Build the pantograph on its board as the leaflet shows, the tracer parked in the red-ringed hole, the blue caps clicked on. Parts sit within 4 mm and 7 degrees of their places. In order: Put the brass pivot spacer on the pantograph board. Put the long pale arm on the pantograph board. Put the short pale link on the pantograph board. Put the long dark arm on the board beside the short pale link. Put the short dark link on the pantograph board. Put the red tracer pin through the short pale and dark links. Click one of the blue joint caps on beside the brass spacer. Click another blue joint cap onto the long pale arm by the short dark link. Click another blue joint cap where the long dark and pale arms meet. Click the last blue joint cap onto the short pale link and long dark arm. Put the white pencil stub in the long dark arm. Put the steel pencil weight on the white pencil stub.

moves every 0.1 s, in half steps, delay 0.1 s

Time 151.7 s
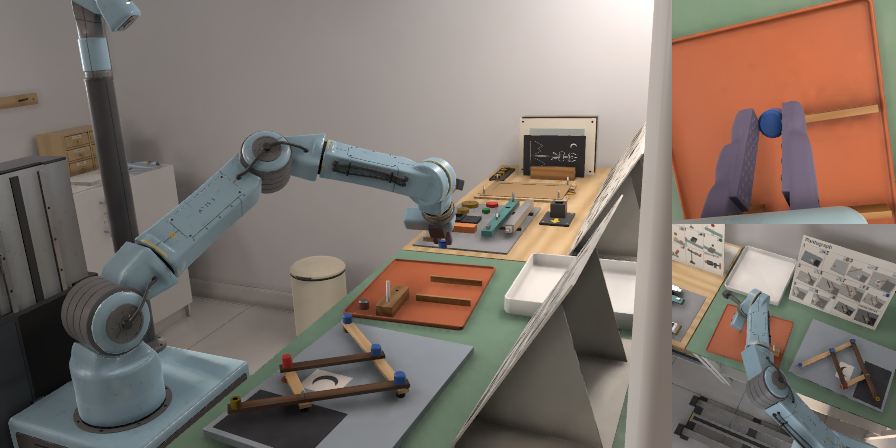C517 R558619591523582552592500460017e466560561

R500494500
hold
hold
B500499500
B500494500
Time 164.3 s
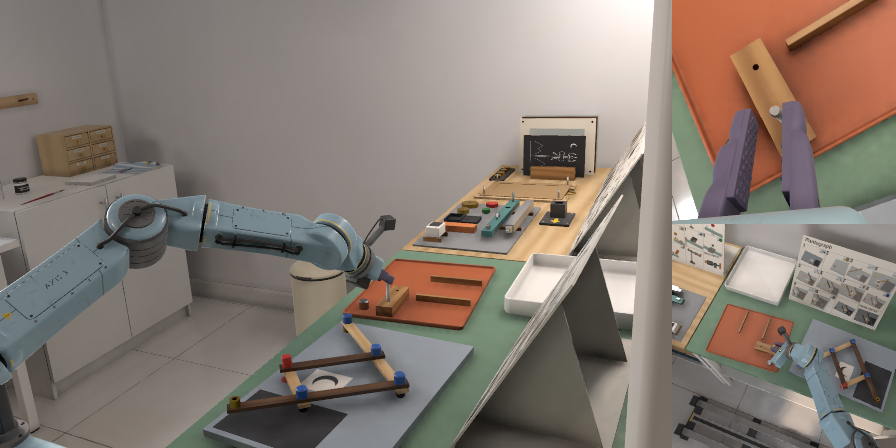C517 R523625552555563555571500430018e417576504

R499516508
hold
hold
hold
R500500500500500500482
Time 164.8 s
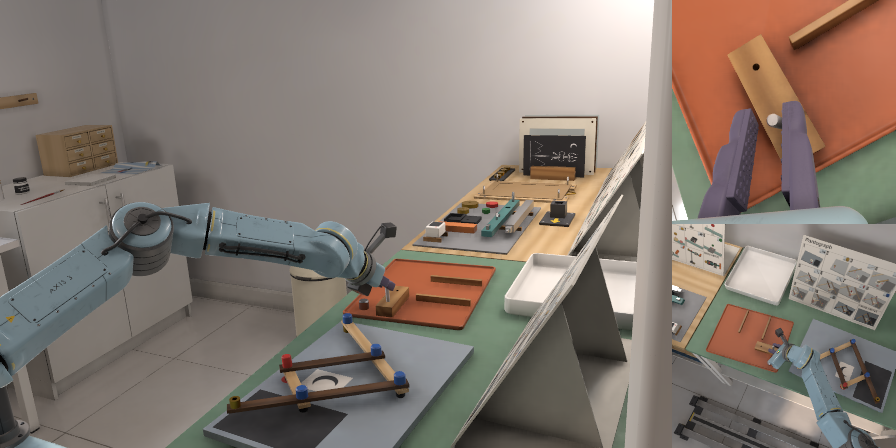C517 R524628554555562555571500430018e418578504

hold
hold
hold
hold
hold
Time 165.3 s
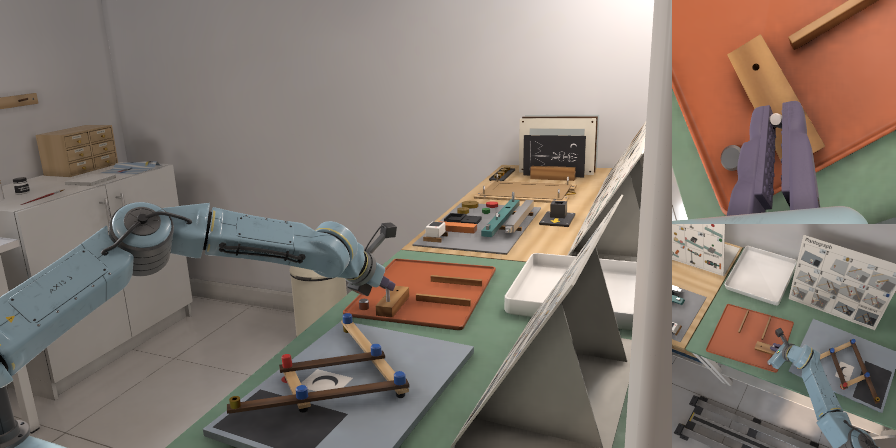C517 R524628554555562555571500430006e418578504

hold
hold
R500480500e496498502
R500458498
R491440487500498500500
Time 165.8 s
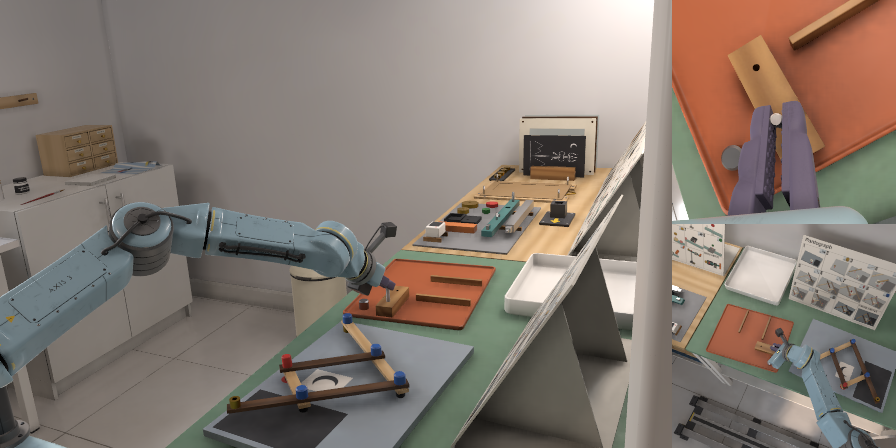C517 R524627554555562555571500430006e418578505

R481436470500496500500
R464448444500492500500
R451466421500486502500e463416476
R444478410498484502500
R442484410498482500500
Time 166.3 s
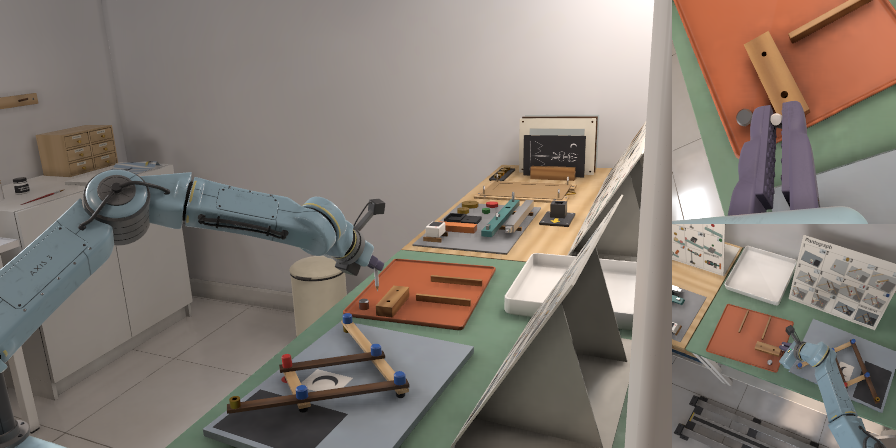C517 R516613543551562559575500434006e411561501

R442488410500482500500
R444492408500482502500e487434451
R442494408498480502500e490442449
R442496408498480500500e494444442
R441496406500480500500e497448436
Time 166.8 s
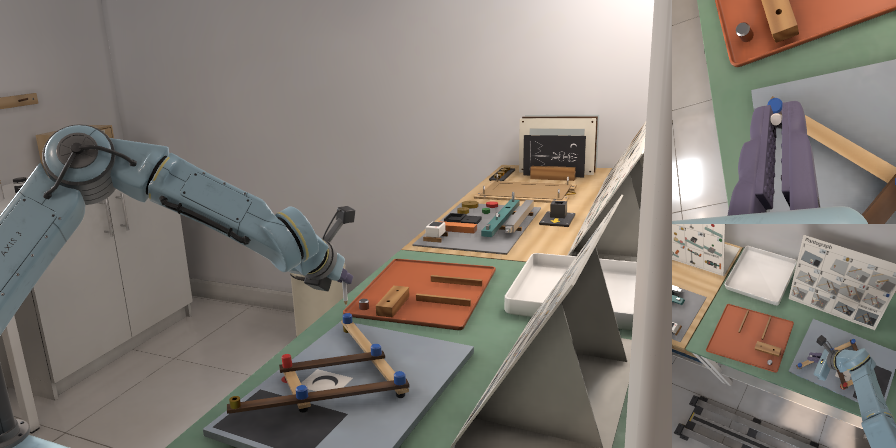C517 R501609518541563567585500448006e406542488

R442498408500478502500e499452436
R441498406498478502500
R443498406498480500500
R441498406498480500500
R441500404498480502500
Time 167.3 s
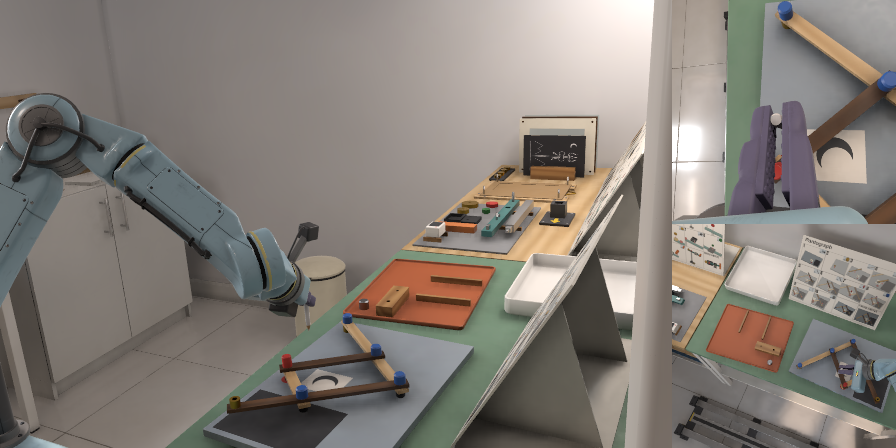C517 R485608493528563573594500465006e405529470

R441504404500480502500e505476439
R443506404500480500500
R443510406498482500500
R444512408498484502500
R449514417500484502500
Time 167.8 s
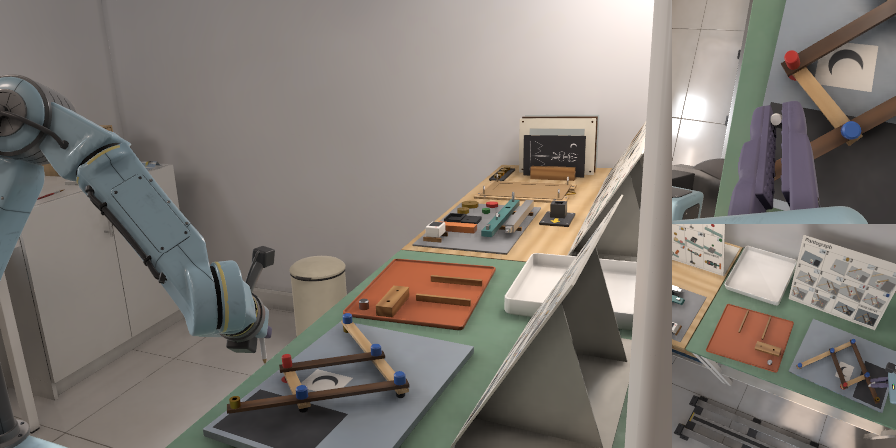C517 R469609467514563576598500481006e406522453

R458514430500488500500
R473510453498492500500
R483506472498494500500
R493504487
R497504492
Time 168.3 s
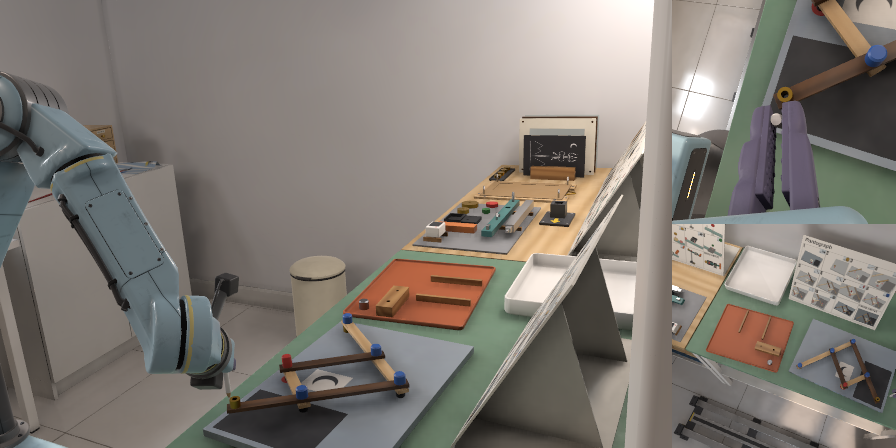C517 R459612452507563577600500491006e408520443

hold
hold
hold
R500502520
R500506540500500502500e497504528
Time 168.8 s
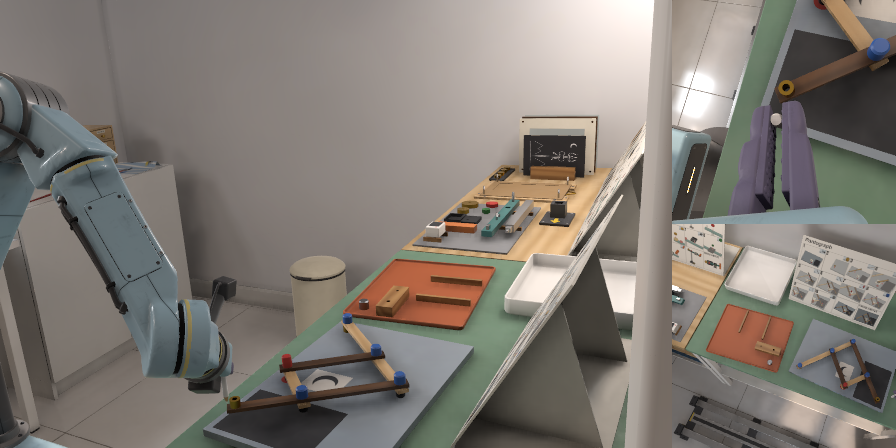C517 R458612451506563577600501491006e408520442

R502508550498500502500
R503510546
R501512528
R499516510
R500512500
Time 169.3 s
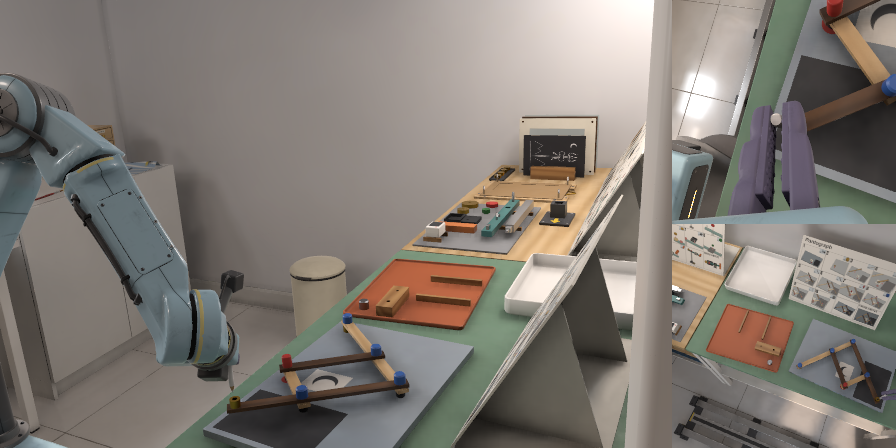C517 R459615461506564577600501492006e407521449

R500506500
hold
hold
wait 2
R502500500
hold
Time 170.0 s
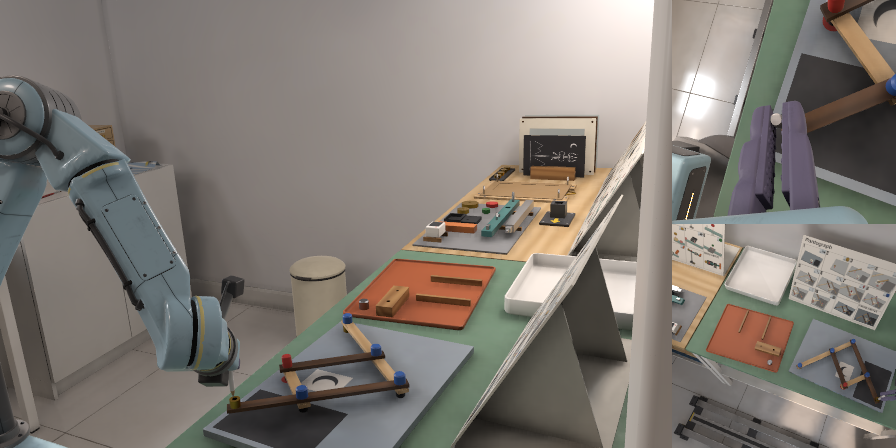C517 R459616461506564577600501492006e409522450

hold
hold
R500504500
R500508500
R500514500
R500516500
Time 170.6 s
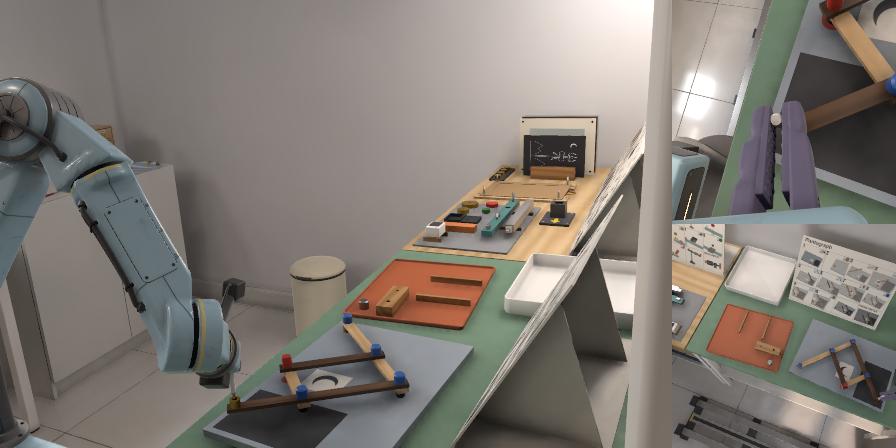C517 R459617461506564577600501492006e409523450

R502520500
R502522500
R504522500
R504522500
R502520500
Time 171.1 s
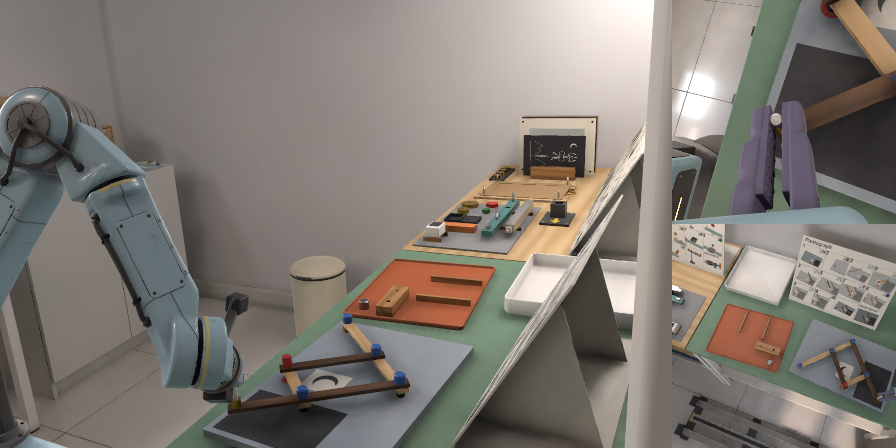C517 R459623461505564577600501492006e414526451

R502518500
R500510500
hold
hold
hold
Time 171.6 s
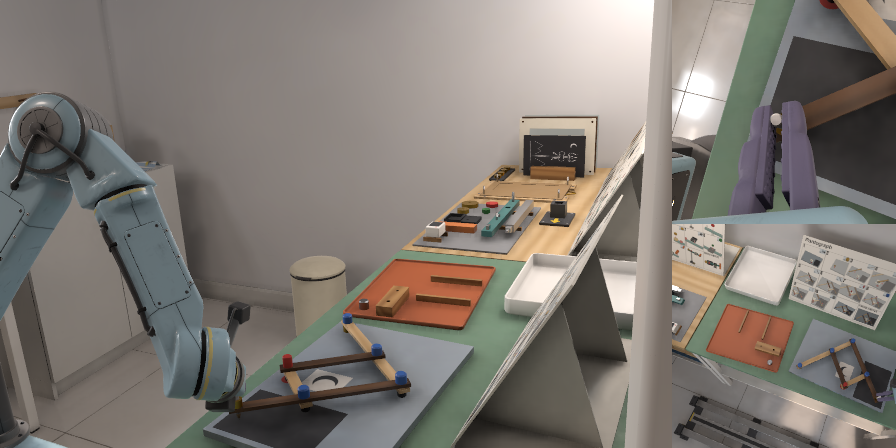C517 R460626461506564577600501492006e417528452

R500500500500500498510
hold
hold
hold
hold
hold
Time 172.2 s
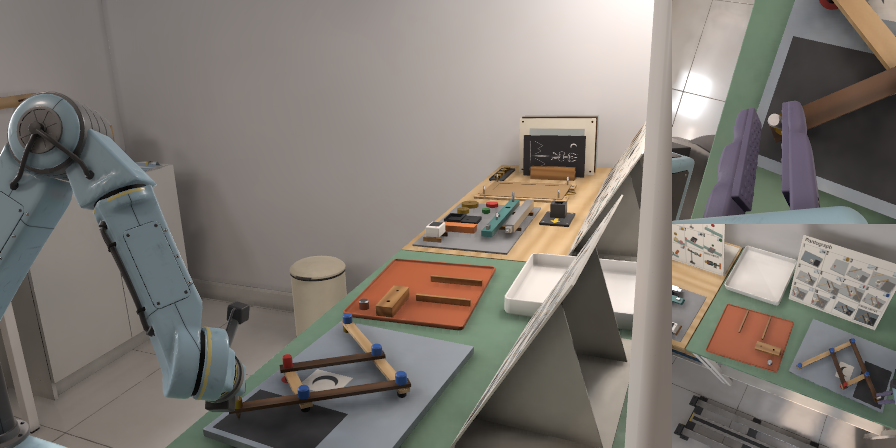C517 R460626461506564577600500492016e417528452

hold
R502478496
R506456495
R517452522500510500500
R530462557500522502504e456486537
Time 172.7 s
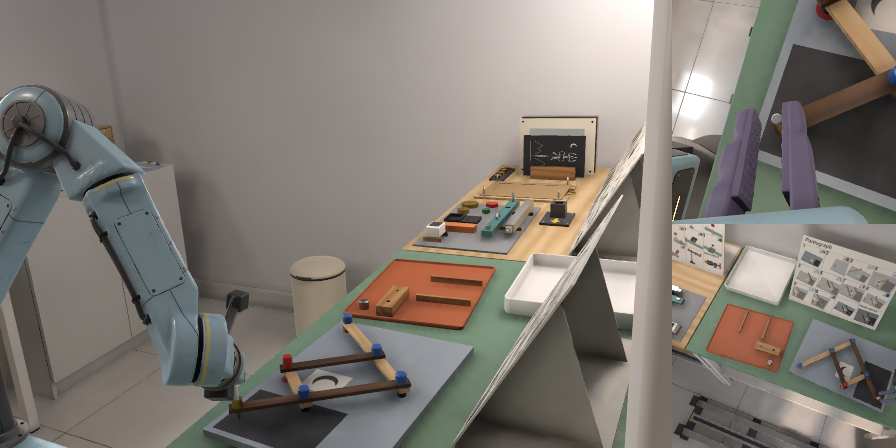C517 R461620461507564577600500491016e414525450

R537476580500528502500e458496557
R542488588500532500505e463504564
R544498588500536498500e467510566
R542504586500536498500e467516570
R539508580500536500500e470522572
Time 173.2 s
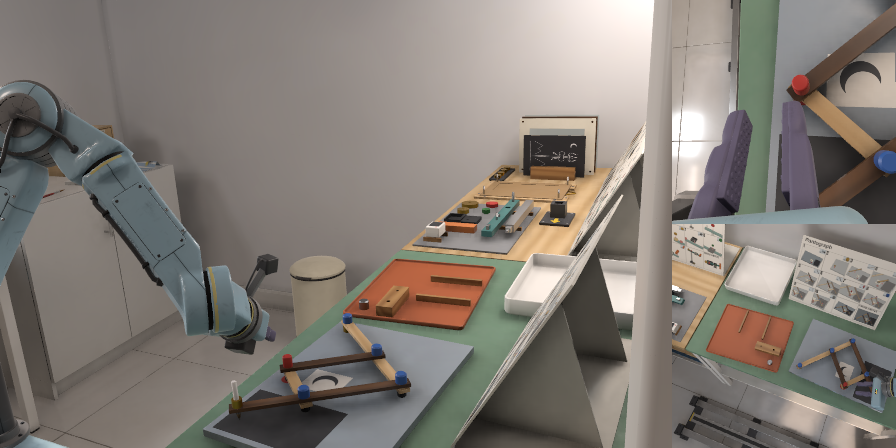C517 R471616483528564571593501463022e403525464

R537508578502536500504e468526574
R537508578502536500500
R537512576500536500500
R539512576500538500500
R537512576500538498503
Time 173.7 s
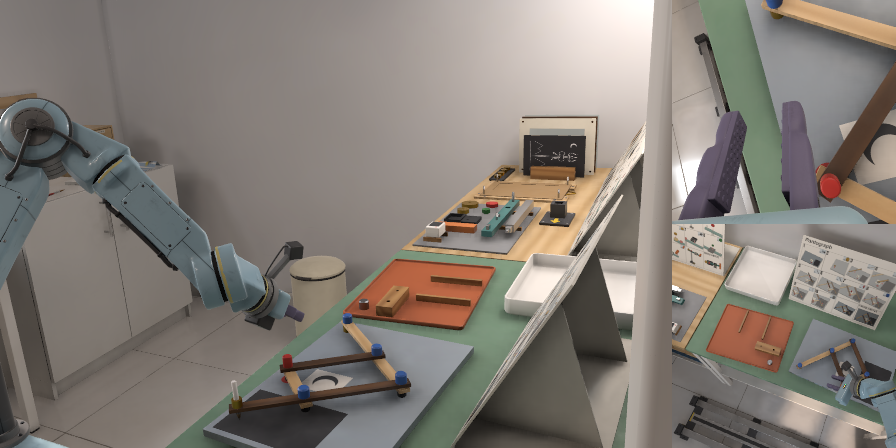C517 R482618504550564559576501434026e395532483

R537514576500536498500e467552570
R537514576500536500500e475552563
R537514576498536500500e483548550
R534514573498534500500
R526514557500526498500
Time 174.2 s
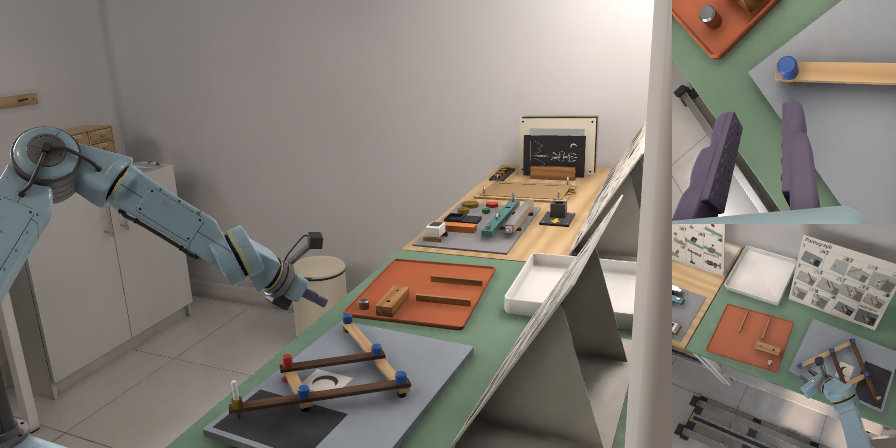C517 R492621525567564539550501413029e388545500

R520510538500518498500
R513510529500514500500
R515510529500514500500
R515510530498514500500
R515508530500512500500
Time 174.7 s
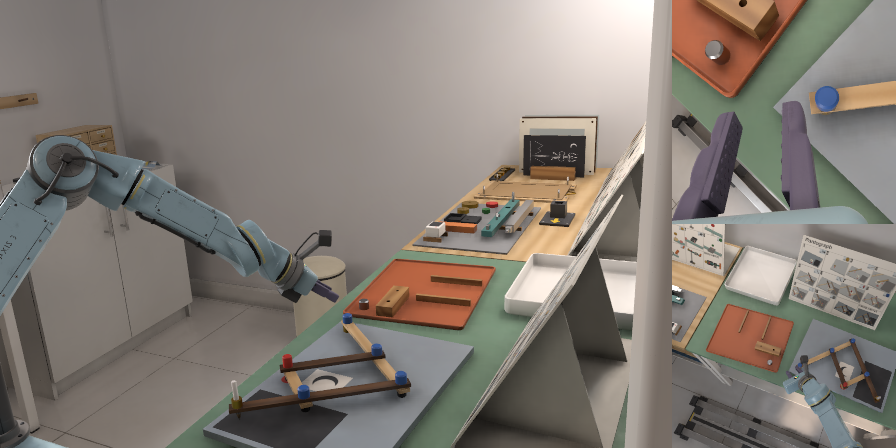C517 R496625536572564527534500406029e392548501

R515502530502512498500
R514508537500512500500
R516510534500514500500
R518512532500514500500
R515516541500514500500
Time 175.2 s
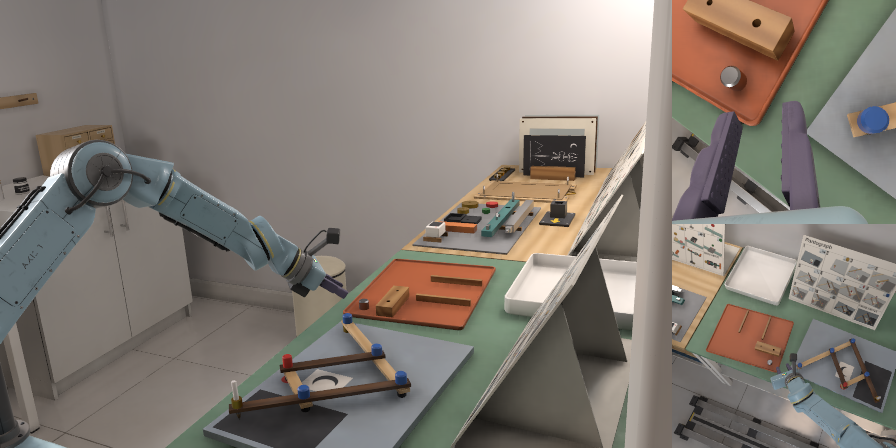C517 R501627545576563517522500403029e407548493

R521516544500516500500
R517518540500514500500
R511512527500508500500
R506506513500504500500
R503502508500502500500
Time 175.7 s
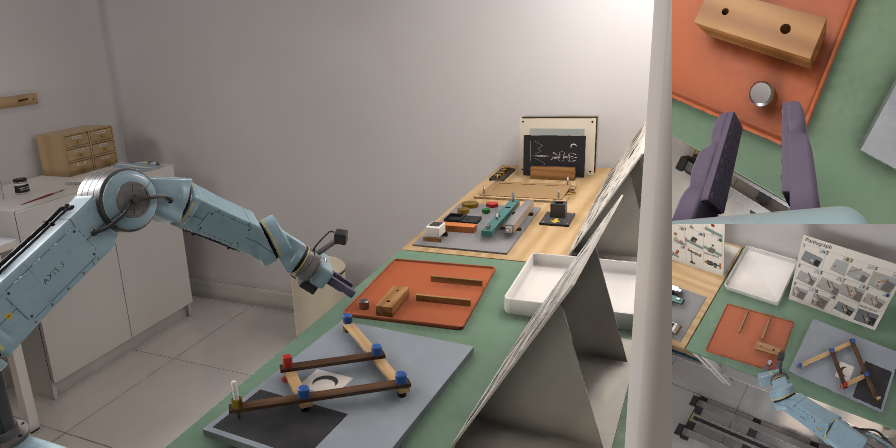C517 R505631554577563509511500401029e414560498

R502500504
hold
hold
hold
R513514505
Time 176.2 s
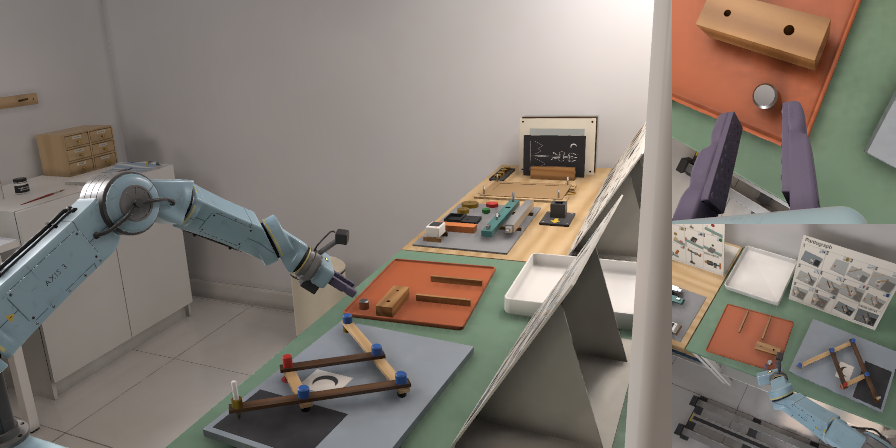C517 R505631555577563508511500401029e414561498

R527528509
R529538509500502500500
R521532508
R513524507
R506516503
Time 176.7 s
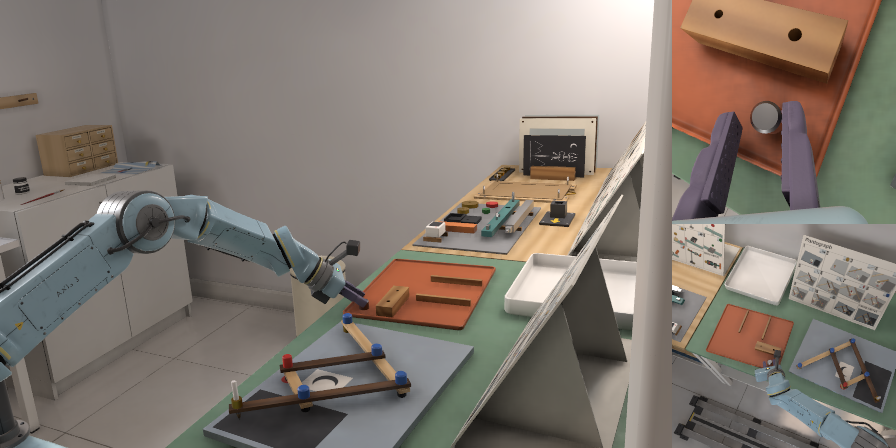C517 R511638557577563507510500400029e419570500

R500506502
hold
R500500500500500500484
hold
hold
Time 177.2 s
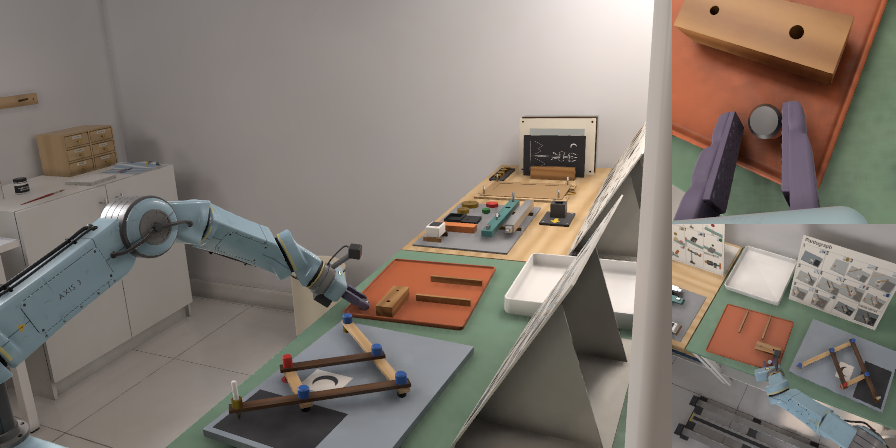C517 R511640557577563507510500400025e420572500

hold
hold
hold
R500500500500500500490
hold
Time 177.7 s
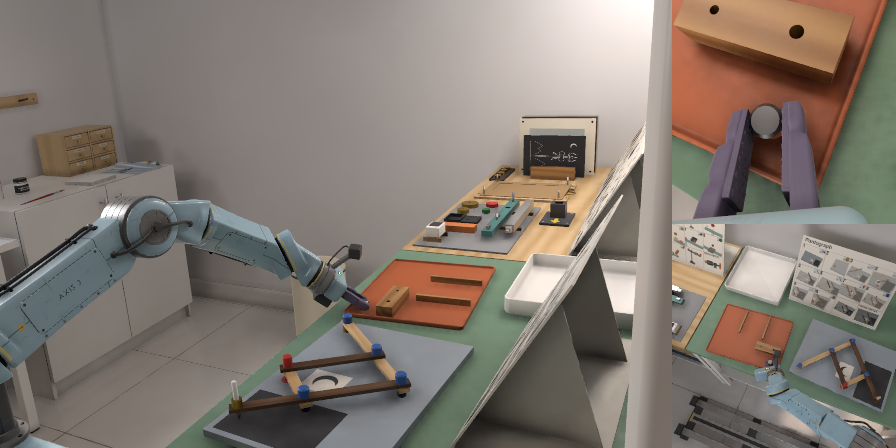C517 R511640557577563508510500400020e420572500

hold
hold
hold
R500476500
R500452496500498500500
R487440471502490500500
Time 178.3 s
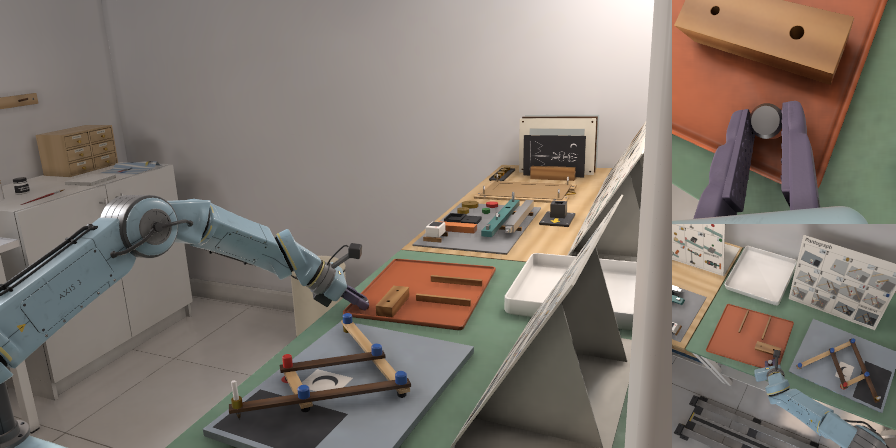C517 R511638557577563507510500400020e420571500

R474446445500482500500
R463454424500474498500
R463468420500472500500e437416477
R471482437500478502500e443448496
R481494460500486502500e455480513
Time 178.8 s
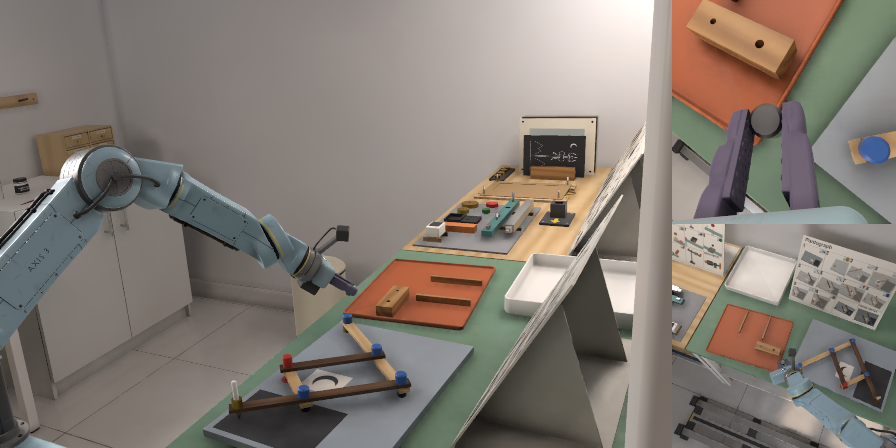C517 R504625542575562522528500404020e409548492

R487502469498490502500e451504534
R485498473500490500500e450510538
R487490475500490498500e459508529
R491490473500490498500
R482494462500484500500
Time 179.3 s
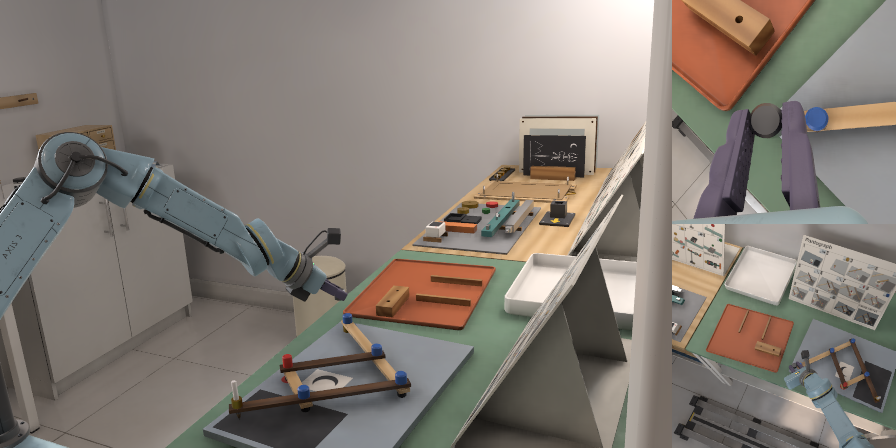C517 R500623533572563530539500408020e396547498

R471490437500474500500
R463484420500466500500
R460486414500464500500
R459488416500464500500
R458488414500462500500
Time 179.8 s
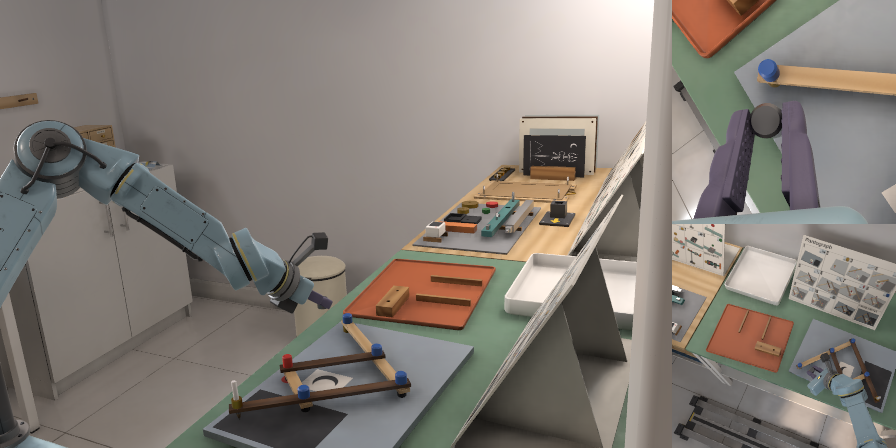C517 R492619516562563547560500420020e393540494

R458488412500462500500
R458490414500462500500
R456492414500462500500e532466424
R456492412500462502500e532470424
R456494410498462502500e532474424
